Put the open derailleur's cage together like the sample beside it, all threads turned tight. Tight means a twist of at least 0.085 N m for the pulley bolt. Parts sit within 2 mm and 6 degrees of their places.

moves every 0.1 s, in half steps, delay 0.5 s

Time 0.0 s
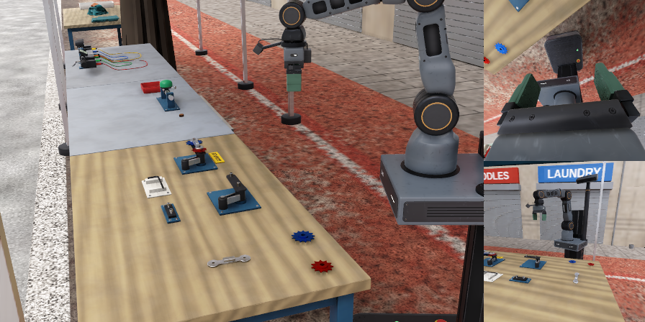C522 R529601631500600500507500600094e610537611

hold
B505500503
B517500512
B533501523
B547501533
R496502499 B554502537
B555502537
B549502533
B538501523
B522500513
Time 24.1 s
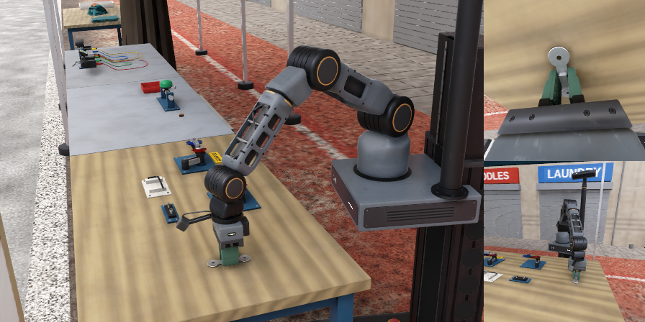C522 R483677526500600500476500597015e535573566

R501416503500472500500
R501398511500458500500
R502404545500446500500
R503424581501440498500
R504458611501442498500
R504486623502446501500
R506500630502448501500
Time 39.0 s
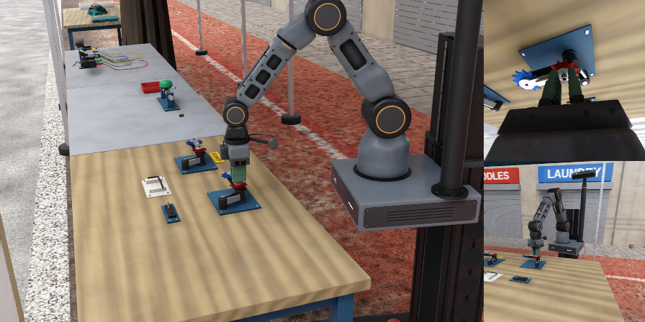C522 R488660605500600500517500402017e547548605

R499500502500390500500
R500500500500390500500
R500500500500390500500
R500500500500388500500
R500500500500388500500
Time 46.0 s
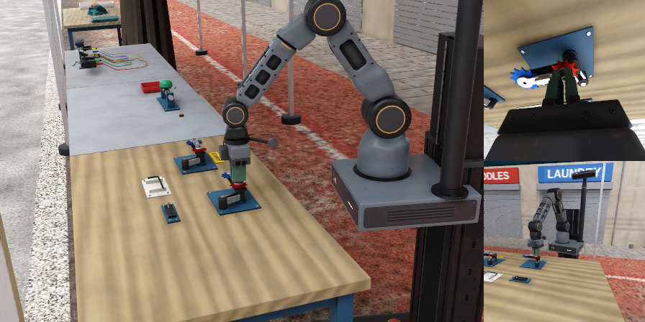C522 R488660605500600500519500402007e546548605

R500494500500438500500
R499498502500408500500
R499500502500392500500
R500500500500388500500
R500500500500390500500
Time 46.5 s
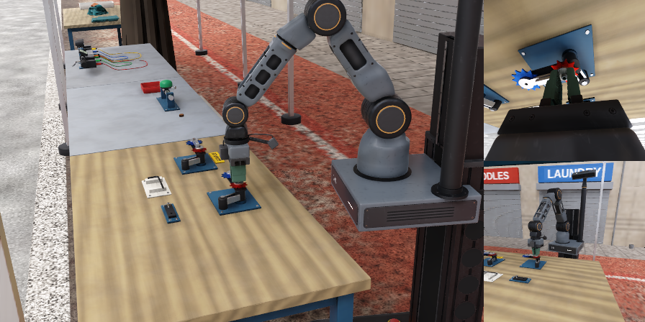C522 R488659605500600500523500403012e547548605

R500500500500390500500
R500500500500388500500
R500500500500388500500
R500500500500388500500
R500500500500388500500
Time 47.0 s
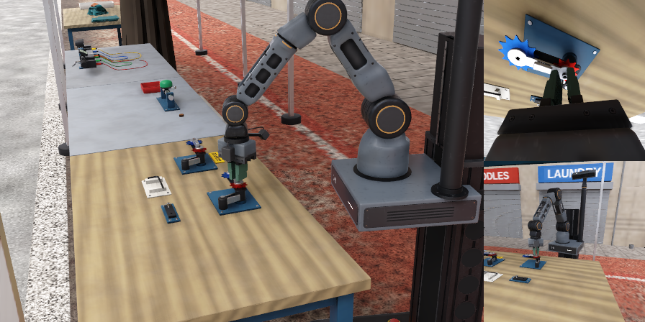C522 R488659605500600500589500454012e547548605

R500500500500388500500
R500500500500390500500
R500500500500390500500
R500500500500388500500
R500500500500388500500
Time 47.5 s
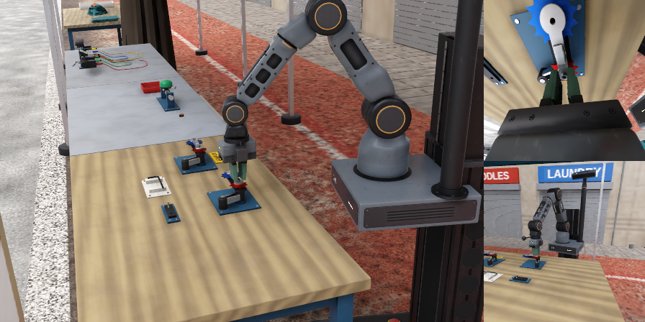C522 R488659605500600500586500550012e547548605

R500500500500388500500
R500500500500390500500
R500500500499388502500
R500500500499388502500
R499500502502390501500
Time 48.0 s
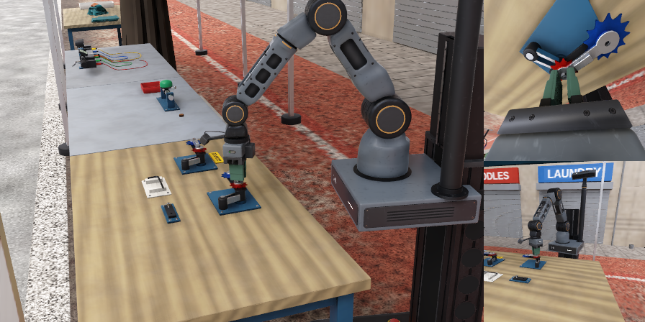C522 R488659605500600500504500600012e547548605

R500502500502390501500
R500502500500390500500
R500500500500388500500
R500500500500394500500
R500502500500422500500
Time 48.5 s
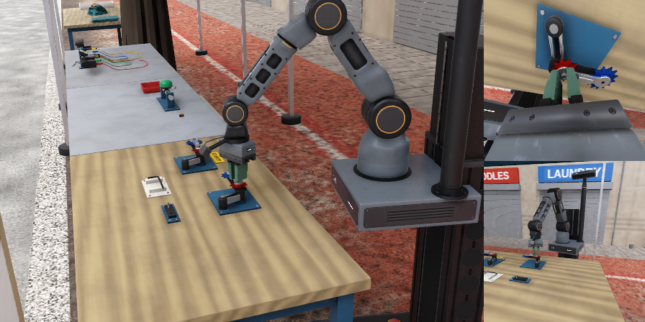C522 R488659605500600499418500557012e547548605

R500504500500454500487
R500504500500478500500
hold
hold
hold
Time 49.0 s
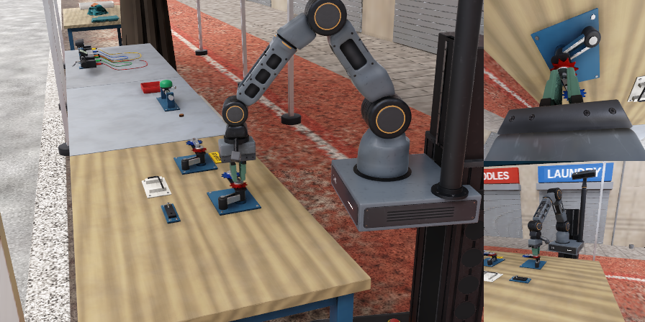C522 R488659605500600500406500466012e547548605

hold
hold
R500500500500512500500
R500500500500530500500
R500500500500562500500
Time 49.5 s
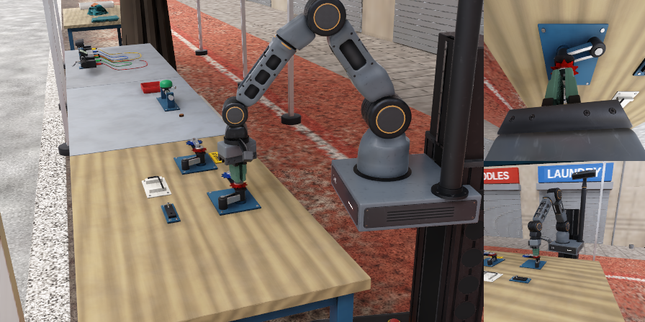C522 R488660605500600500412500453007e546548605

R500500500500592500500
R500500500500608500500
R500500500500610500500
R500500500500610500500
R500500500500610500500
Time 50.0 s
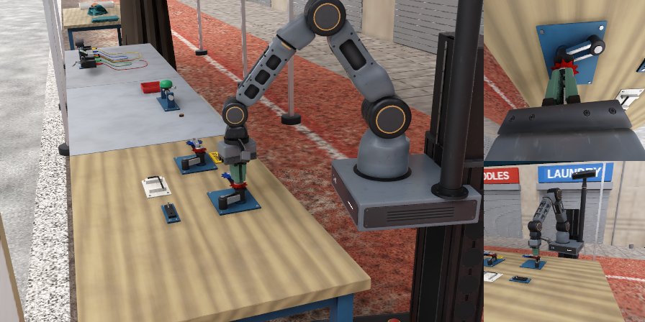C522 R488660605500600500406500466007e546548605

R500500500500612500500
R500500500500612500500
R500500500500612500500
R500500500500606500500
R500500500500580500500
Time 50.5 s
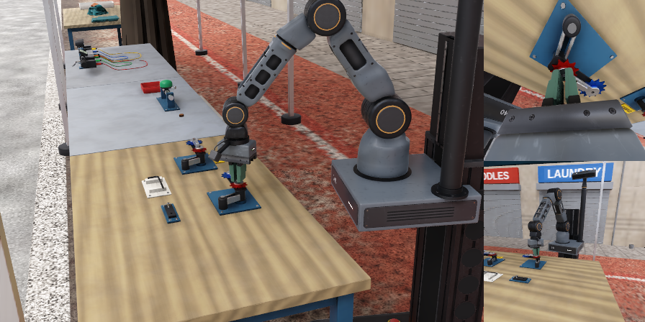C522 R488660605500600500419500558007e546548605

R500500500500556500500
R500500500500542500500
R500500500500536500500
R499500502500536500500
R499500502500540500500
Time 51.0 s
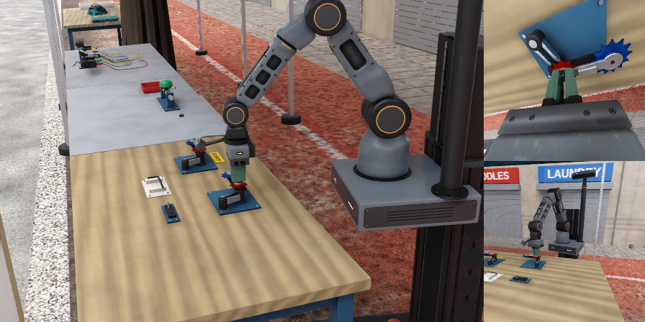C522 R488660605500600500501500600007e546548605

R499500502500566500500
R500500500500594500500
R499500502500608500500
R499500502500610500500
R499500502500612500500
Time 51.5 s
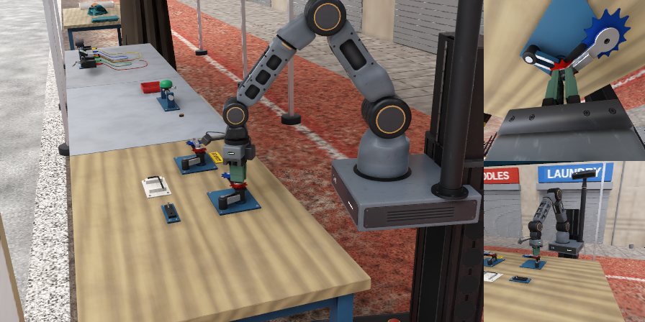C522 R488660605500600500538500593007e546548605

R499500502500612500500
R499500502500612500500
R499500502500612500500
R499500502500610500500
R499500502500610500500
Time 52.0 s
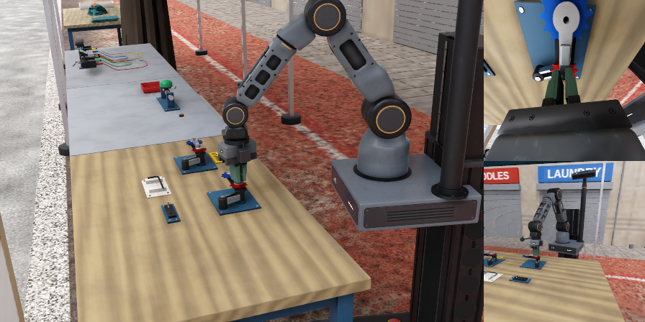C522 R488660604500600500598500522007e546548605

R500500500500612500500
R500500500500606500500
R500500500500578500500
R499500502500548500510
R499500502500522500505
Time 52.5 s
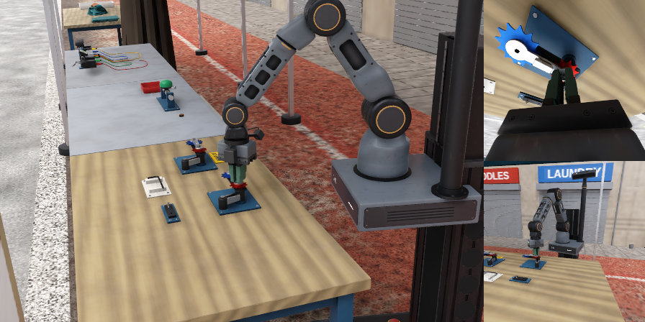C522 R488660604500600500578500437007e546549605

hold
hold
R500500500500498500500
R501496498500488500500
R500492500500472500500
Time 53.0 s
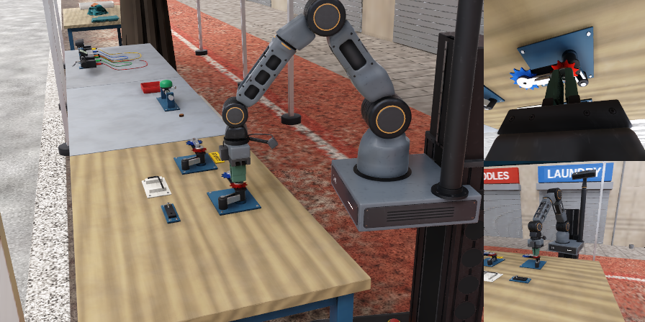C522 R488660604500600500519500402007e546549605

R500492500500438500500
R500496500499408502500
R500500500499392502500
R500500500500388500500
R500500500500388500500
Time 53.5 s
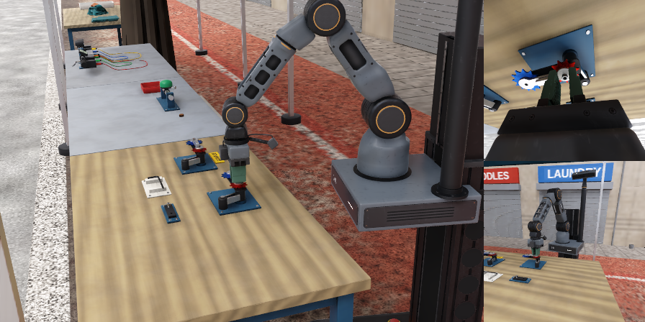C522 R488659605500600500524500403013e547548605

R500500500500390500500
R500500500502390501500
R500500500502390501500
R500500500500388500500
R500500500500388500500
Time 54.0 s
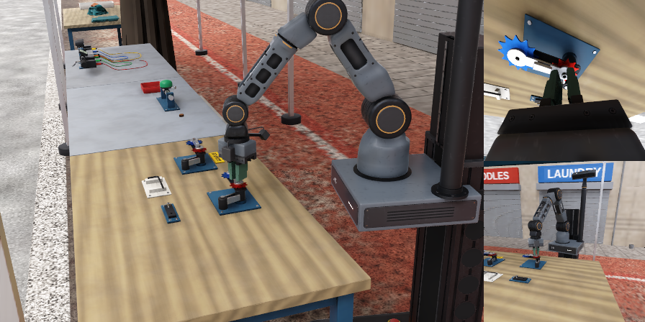C522 R488659605500600500589500454012e547548605

R500500500500388500500
R500500500500388500500
R500500500500390500500
R500500500500390500500
R500500500500388500500
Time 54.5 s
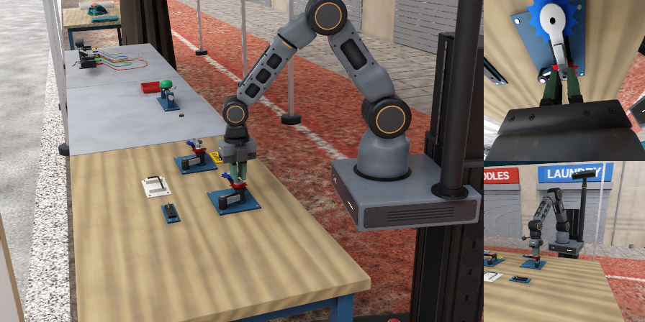C522 R488659605500600500587500550012e547548605

R500500500502388501500
R499500502502388501500
R500500500500390500500
R500502500500388500500
R500502500500390500500
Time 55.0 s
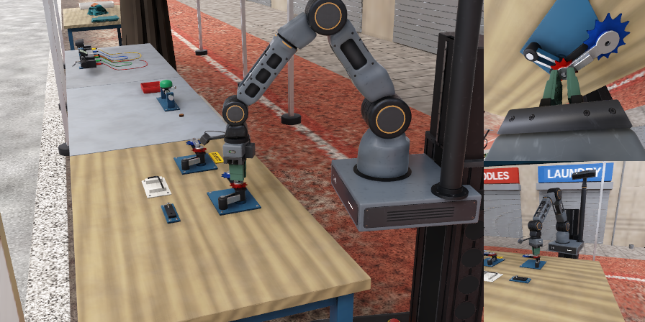C522 R488659604500600500505500600012e547548605

R500500500500388500500
R500500500500388500500
R500500500502388501500
R500500500502394501500
R500502500500422500500
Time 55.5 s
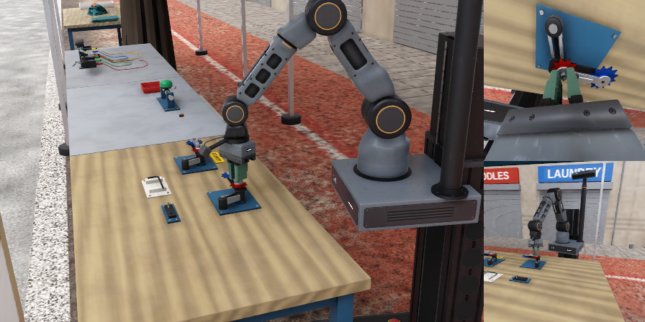C522 R488659605500600500419500558012e547548605

R500506500500454500487
R500506500500480500500
R500502500500492500500
hold
hold
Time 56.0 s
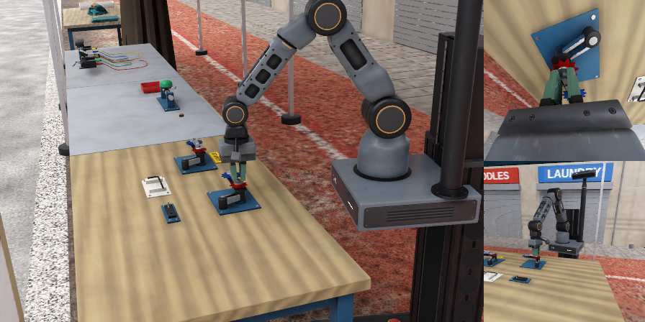C522 R488659605500600500406500466012e547548605

hold
hold
hold
R500500500500512500500
R500500500500530500500
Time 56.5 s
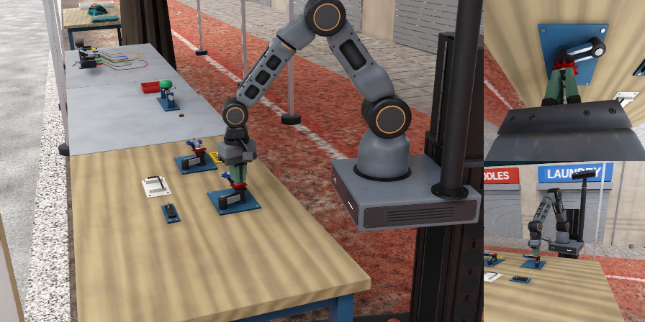C522 R488660605500600500412500453008e546549605

R500500500500562500500
R500500500500592500500
R500500500500608500500
R500500500500610500500
R500500500500612500500
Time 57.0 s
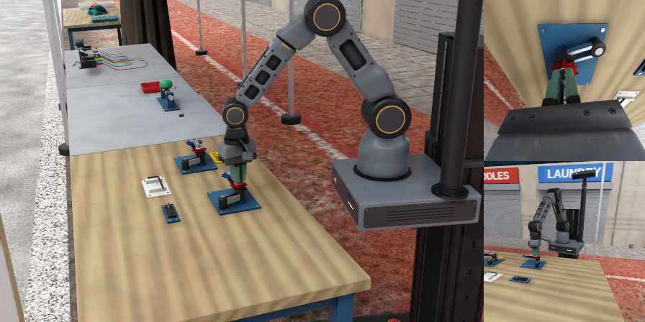C522 R488660605500600500409500458007e546549605

R500500500499612502500
R500500500499612502500
R500500500500610500500
R500500500498612499500
R500500500498612499500
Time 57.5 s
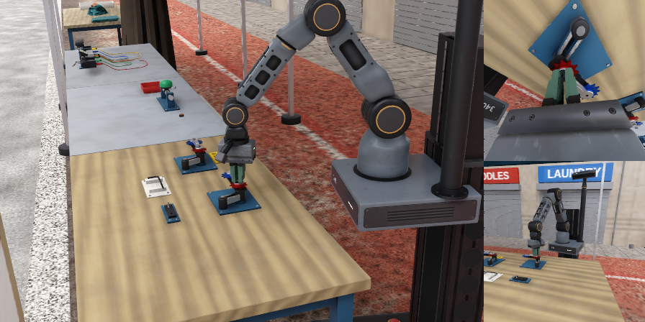C522 R488660605500600500409500540007e546549605

R500500500500612500500
R499500502500608500500
R499500502500582500500
R499500502500554500500
R499500502500540500500
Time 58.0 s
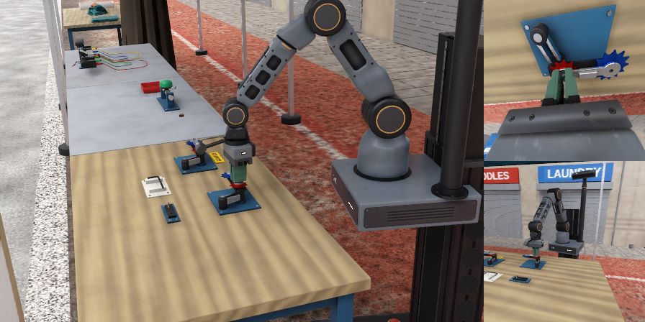C522 R488660605500600500485500599007e546548605

R499500502500536500500
R499500502500536500500
R499500502500542500500
R499500502500566500500
R499500502500592500500
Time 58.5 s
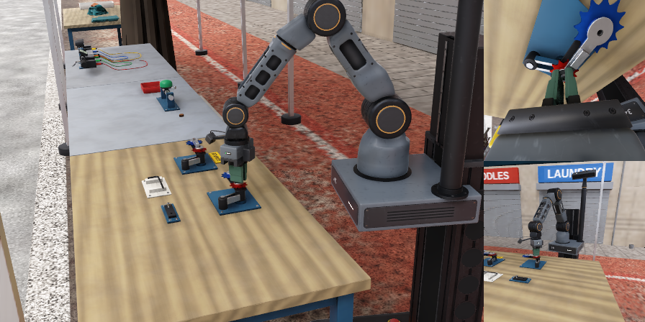C522 R488660604500600500555500583007e546549605

R499500502500608500500
R499500502500612500500
R499500502500612500500
R499500502500612500500
R499500502500610500500
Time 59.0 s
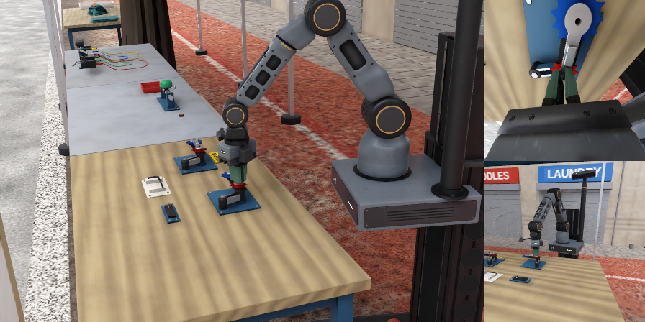C522 R488660604500600500587500549007e546549605

R499500502500610500500
R499500502500612500500
R499500502500606500500
R499500502500580500500
R500500500500548500510
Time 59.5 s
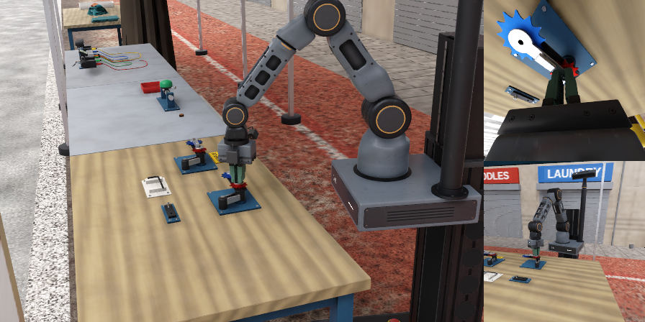C522 R488660604500600500588500453007e546549605

R500500500500522500505
hold
hold
hold
hold
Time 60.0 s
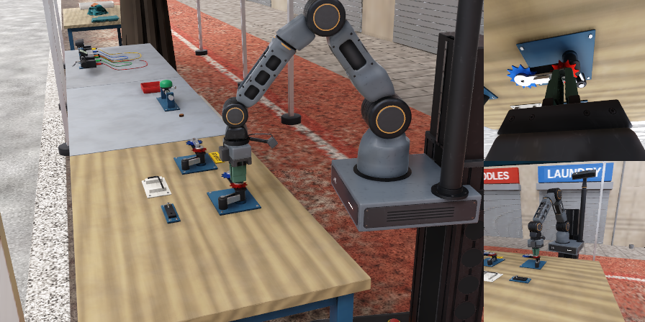C522 R488660604500600500523500403007e546549605

hold
hold
R500498500500498500500
R500494500500488500500
R500490500500472500500
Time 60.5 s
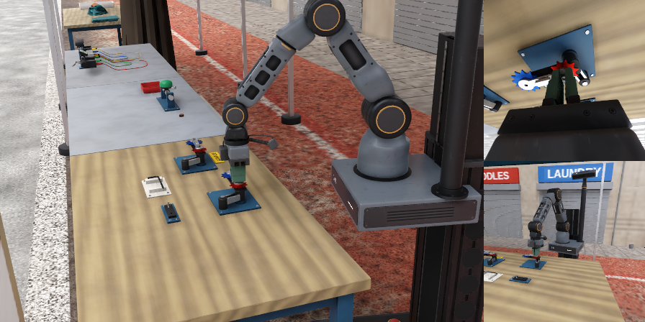C522 R488660604500600500518500402007e546549605

R499492502500438500500
R499496502500406500500
R500500500500390500500
R500500500500386500500
R500500500500388500500
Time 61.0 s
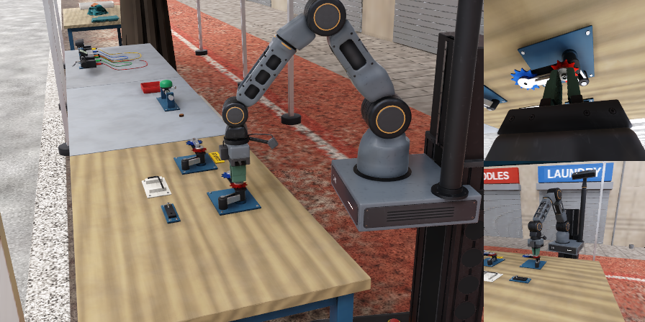C522 R488659604500600500527500404012e547548605

R500500500500386500500
R500500500500388500500
R500500500500388500500
R500500500500388500500
R500500500500386500500
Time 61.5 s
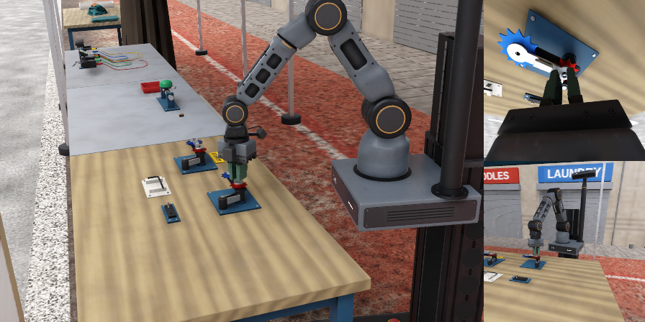C522 R488659605500600500593500464012e547548605

R500500500500386500500
R500500500500388500500
R500500500500388500500
R500500500500386500500
R500500500500388500500
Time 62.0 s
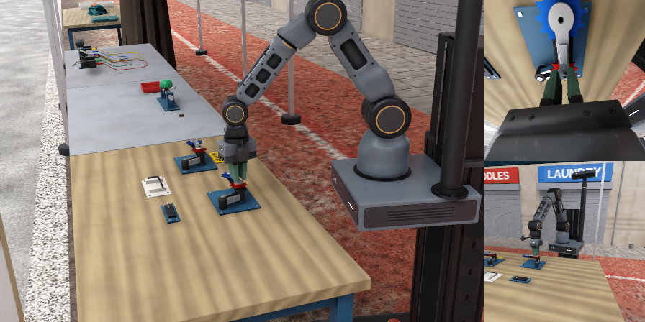C522 R488659605500600500580500561012e547548605

R500502500500388500500
R500502500500386500500
R500500500500386500500
R500500500500386500500
R500500500500388500500
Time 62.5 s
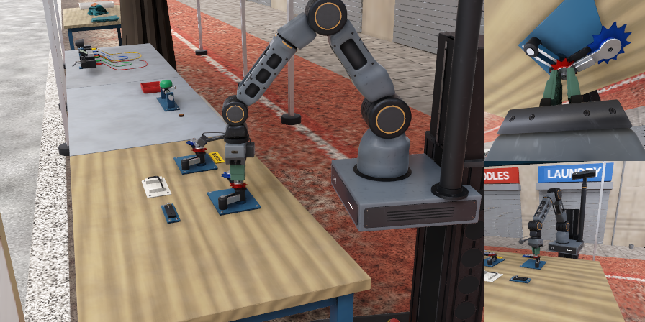C522 R488659605500600500491500600012e547548605

R500500500500388500500
R500500500500392500500
R500504500499420502500
R500508500499452502500
R499506502502478501500
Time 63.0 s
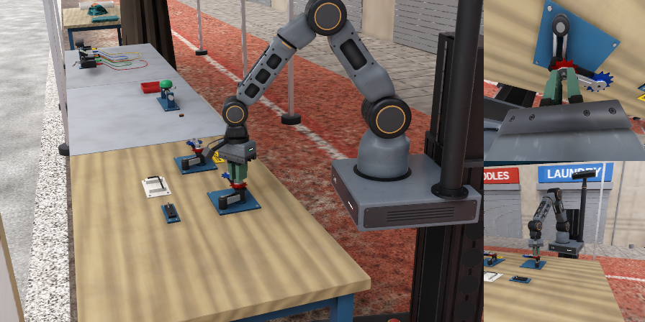C522 R488659604500600500410500544012e547548605

hold
R500500500500500500500
R502500501500502500487
hold
R500500500500500500500
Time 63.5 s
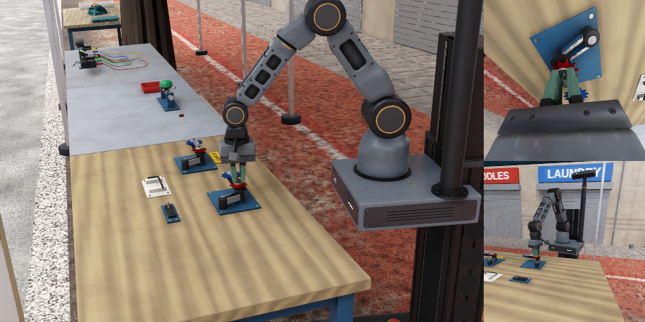C522 R488660605500600500401500484012e546549605

hold
hold
hold
hold
hold
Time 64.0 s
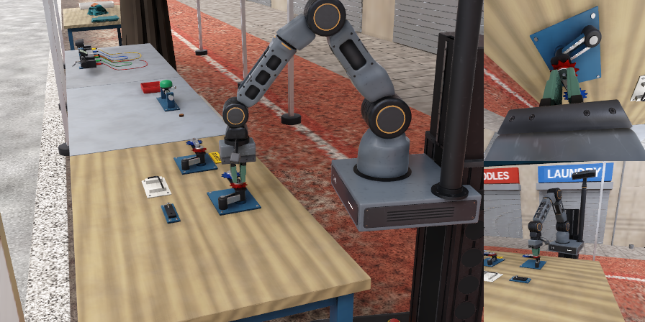C522 R488660605500600500401500484012e546549605

R500500500500512500500
R500500500500530500500
R500500500500560500500
R500500500498588499500
R500500500498604499500
R500500500500608500500
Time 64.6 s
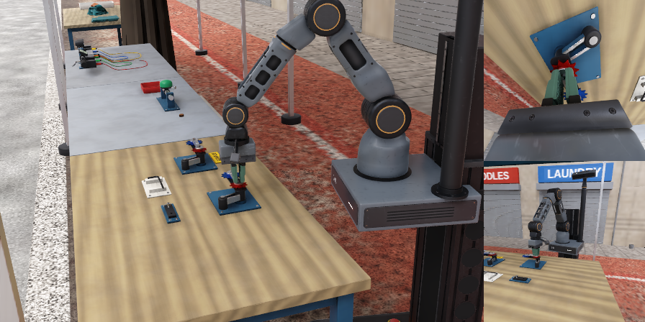C522 R488660605500600500401500487008e546549605

R500500500500608500500
R498500499500608500500
R498500499500606500500
R498500499500606500500
R498500499500606500500
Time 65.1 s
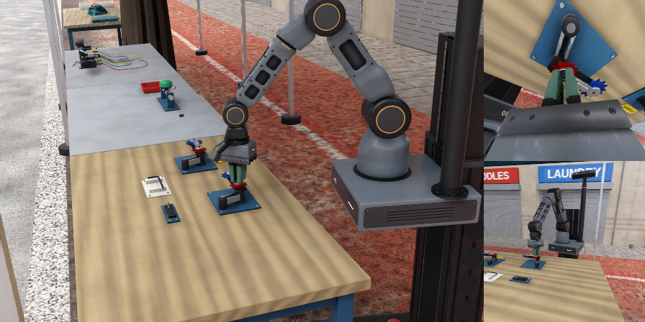C522 R488660605500600500419500559008e546549605

R498500499500608500500
R497500501500606500500
R497500501499608502500
R497500501499608502500
R499500502500604500500
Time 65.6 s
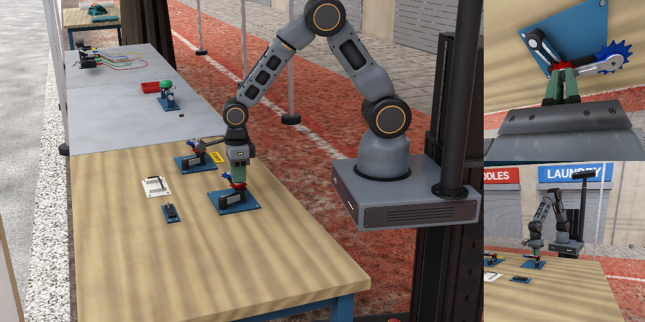C522 R488660605500600500502500600008e546549605

R499500502500580500500
R499500502500556500500
R499500502500544500500
R499500502500542500500
R499500502500542500500
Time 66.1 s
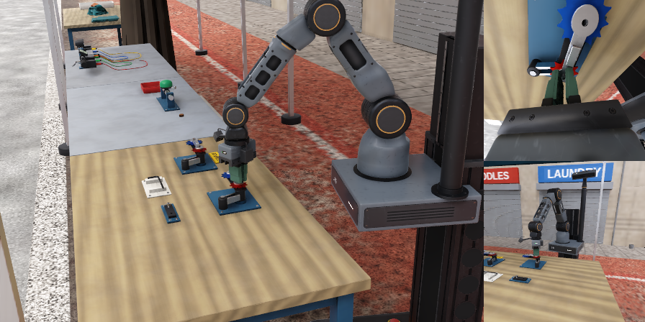C522 R488660604500600500583500556008e546549605

R499500502500540500500
R499500502500540500500
R499500502500542500500
R499500502500542500500
R499500502500540500500
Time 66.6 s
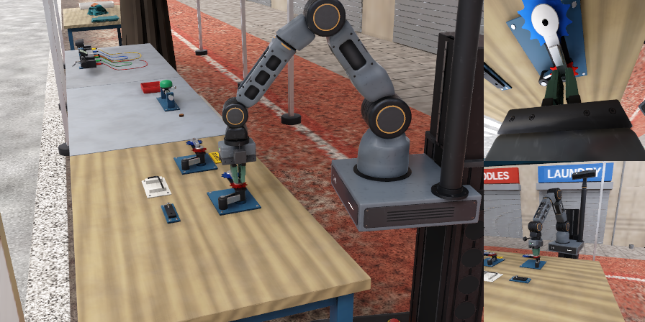C522 R488660604500600500599500515008e546549605

R500500500500530500500
R500500500500520500500
R500500500502514501500
R500500500500512500500
R500500500500512500500
